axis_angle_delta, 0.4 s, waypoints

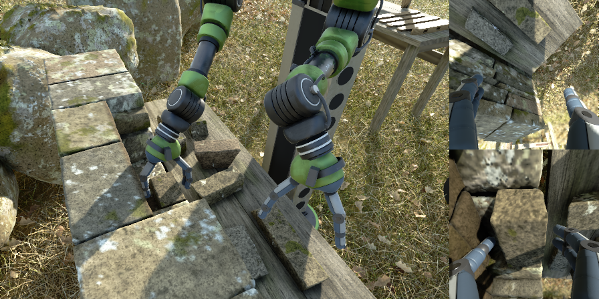R 483 142 780, 8 29 -95, -100 -1 -9, 94, tips 0 -57 145, 12 55 147, -12 54 147. L 318 467 928, 23 24 -94, -53 85 8, 126, tips 0 75 145, 12 -74 147, -12 -74 147. Base. Camera 620 675 1389, -38 -65 -65, -88 46 5

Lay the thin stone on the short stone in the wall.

right position: 0.0 -0.2 0.0; gripper: 9.4; thumb: 0.0 0.0 0.0; index: 0.0 0.0 0.0; middle: 0.0 0.1 0.0
left position: 0.0 0.0 0.0; rotation: 0.98 -0.19 0.00 0.1
base: 0.0 0.0 0.0
